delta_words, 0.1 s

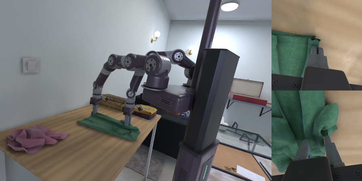R 1 421 884, 3 100 0, 30 -1 95, 36. L -274 421 1007, -4 100 4, 30 -3 95, 2. Base. Camera 463, 3 19 98, 99 -14 0

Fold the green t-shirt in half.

R left 2 up 18 near 4 tipaway 0 L right 0 open 1 B500500500
